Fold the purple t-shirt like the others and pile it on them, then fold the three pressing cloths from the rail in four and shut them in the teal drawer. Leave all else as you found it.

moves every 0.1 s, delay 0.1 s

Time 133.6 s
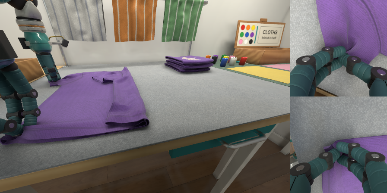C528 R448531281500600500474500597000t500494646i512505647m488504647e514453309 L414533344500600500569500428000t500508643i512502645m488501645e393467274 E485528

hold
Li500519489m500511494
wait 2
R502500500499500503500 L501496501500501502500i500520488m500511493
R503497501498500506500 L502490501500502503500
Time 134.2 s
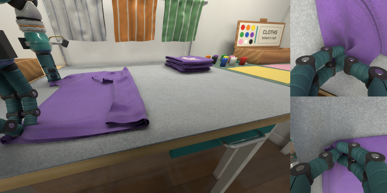C528 R448531281500600500474500597000t500494645i512505647m488504647e515453309 L414532344500600500569500428000t500504642i512501646m488508642e393467274 E485528

R504496501497500507500t500528482 L504486501500503503500
R504495501497500508500 L505485501500503503500
R505494501498500509500 L506485501501503504500
R506494501498500511500 L507485501501504504500
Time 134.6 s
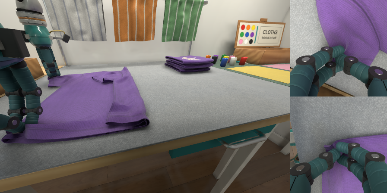C528 R449529282488599497474500597000t500494645i512504646m488504647e524453314 L416526345495600500566504425000t500503642i512501646m488508642e394463275 E485528

R506494501497500511500 L508485501500504505500
R506495501496500512500 L509485502499505506500
R505496501496500512500 L510487502499505506500
R505496501496500512500e527505508 L510488502500505506500
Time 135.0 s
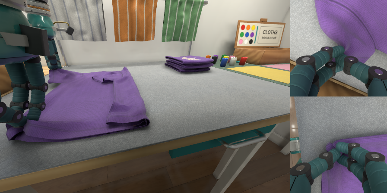C528 R451527282471595492474500597000t500494645i512504646m488504647e536455318 L420520345487599501560509421000t500503642i512501646m488508642e398459277 E485528

R505496501497500511500 L510490502500505506500
R505497501497500510500 L510491502500504506500
R504498501497500510500 L510492502499504506500
R504499501497500509500 L509494502499504505500
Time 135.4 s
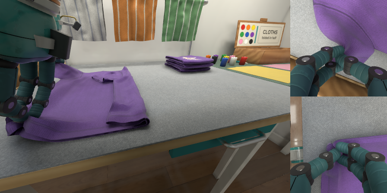C528 R453525282456589488474500597000t500495645i512504646m488504647e546457321 L424515346478598502554514417000t500503642i512501646m488508642e402456280 E485528

R504499501498500508500 L508496502500503505500
R503499500498500507500 L507497502500502504500
L504498501500502502500
hold
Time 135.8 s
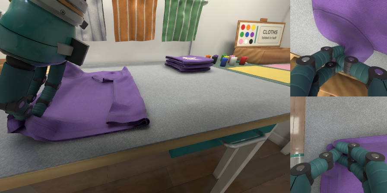C528 R454524283447583485474500597000t500495645i512504646m488504647e553461322 L427513347472596503549517414000t500503642i512501646m488508642e405455282 E485528

hold
hold
hold
hold
hold
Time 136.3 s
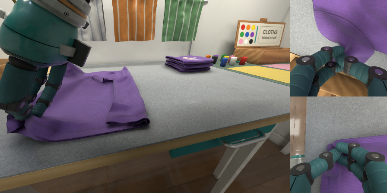C528 R454524283447583485474501597000t500495645i512504646m488504647e552461322 L427513347472596503548517414000t500503642i512501646m488508642e405455281 E485528

R500500500500500503500 L502500500500501502500
R501500500499500506500 L504500501499502504500
R503500501498500507500 L506500501499502504500
R503501501498500507500 L506500501499502504500
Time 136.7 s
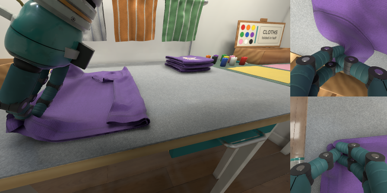C528 R454524283441579484474500597000t500495645i512504646m488504647e556463322 L428513347468595503546518413000t500503642i512501646m488508642e407455283 E485528

R502501501498500507500 L507501501500503505500
R503501500498500508500 L509501502500503506500
R505501501498500509500 L511500503499503506500
R506501501497500510500e521512497 L513500503498504506500
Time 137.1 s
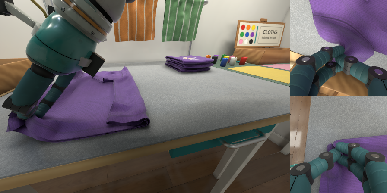C528 R456524283432571482474500597000t500495645i512504646m488504647e564469321 L432514348461592504540521411000t500503642i512501646m488508642e412455285 E485528

R506500501497500510500 L514501503499504507500
R506501501497500511500 L516502504499504508500
R507502501497500511500i500479489 L518503504499504508500
R509501502497500511500 L520504504499504509500
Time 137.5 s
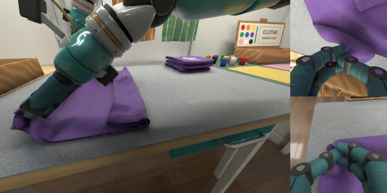C528 R458524283422559479474500597000t500495645i512504646m488504647e574476319 L438514350451587505532523408000t500503642i512501646m488508642e422455288 E485528

R510501502497500511500 L522506505499504509500
R511503503497500511500 L524508506499504509500
R512503503497500511500 L525509506500504508500
R512503503497500510500 L525509506500504508500
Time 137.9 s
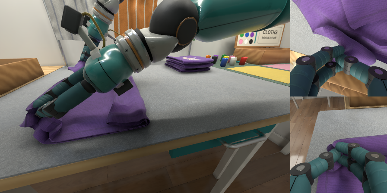C528 R463525285413544477474500597000t500495645i512503646m488504647e584481315 L448518352440580507523526406000t500503642i512501646m488508642e436458291 E485528

R511502502498500507500 L523508505500503506500
R510501502499500504500 L522507505501503504500
R510501502499500503500 L520506505501503503500
R510501502499500502500 L520505505501502503500i500513492m500512493
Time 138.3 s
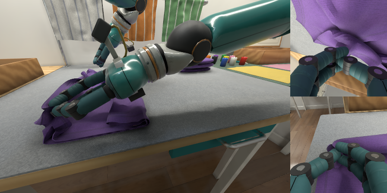C528 R468525285410537476474500597000t500495645i512503646m488504647e590481313 L458521355435575510517528405000t500502641i512507643m488507642e450462292 E485528

R510501503499500502500 L520505504501502503500
R509501502499500502500 L518505504501502503500
L510503503i500510492m500509493
R501500500 L504501501500501500500
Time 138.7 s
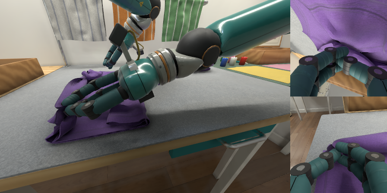C528 R471526286409535476475501597000t500495645i512503646m488504647e593478312 L465522356432573512514529405000t500502641i512507643m488507642e461465290 E485528

Lt500485491i500508493m500508494
Lt500491495i500503497m500503498
Lt500498499i500499500m500499501
Lt500504502i500495503m500495503
Lt500508503i500493504m500492504
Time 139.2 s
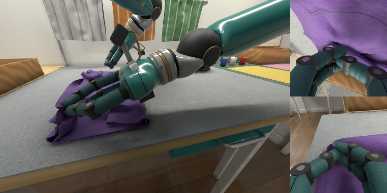C528 R471526286409535476474501597000t500495645i512503646m488504647e593478312 L465522356433573513514529405000t500502641i512503644m488504643e460465290 E485528

Li500493503
L498497500499500497500t500512503i500488503m500487504
L497492499499501494500t500523503i500480503m500479504
L495488498498501491500t500530504i500466504m500465505
L494488497498501489500t500529504i500471503m500468505
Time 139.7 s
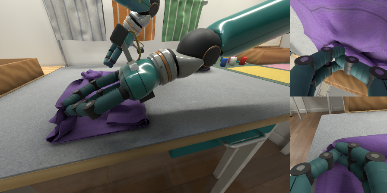C528 R471525286409535476474501597000t500495645i512503646m488504647e593478312 L464520356437577512514527405003t500513643i512493646m488494645e454462291 E485528

L492487497498501488500t500517501i500478501m500477501
L491486496497501487500i500489499
L489485496497501486500t500503500m500495499
L488486495497501485500i500498499
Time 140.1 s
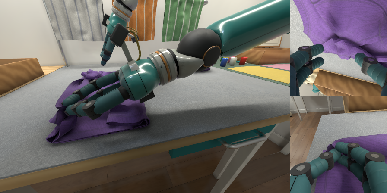C528 R471525286409535476474501597000t500495645i512503646m488504647e593478312 L461514354453587510517521404052t500536645i512467648m488466648e439456291 E485528

L486487494497501485500
L485488494497500485500t500499500i500501500
L484489494498499485500m500501500
L483490494498498486500i500501500
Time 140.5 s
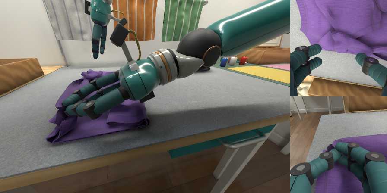C528 R471526286409535476474501597000t500495645i512503646m488504647e593478312 L456509352474596507521513403052t500536645i512466647m488466647e423453288 E485528

L483491494498498488500t500499500
L484493494498499488500
L486495494498499489500
L487495495499499491500
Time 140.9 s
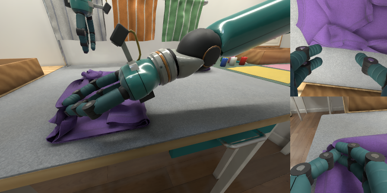C528 R471526286409535476474501597000t500495645i512503646m488504647e593478312 L449506349492600504524506403051t500535645i512466647m488466647e412454284 E485528

L491497497499500494500
hold
hold
hold
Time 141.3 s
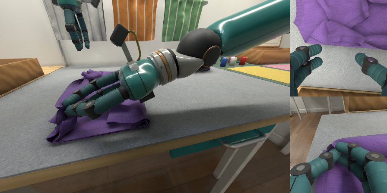C528 R471526286409535476474501597000t500495645i512503646m488504647e593478312 L446505348499600503525503403051t500535645i512466647m488466647e408454283 E485528

L496500499500496498500t500498500i500503499m500503499
L493501497499492496500t500495500i500506499m500506499
L491502497498490495500i500505500
L491502497498490495500t500499500i500501500m500501500
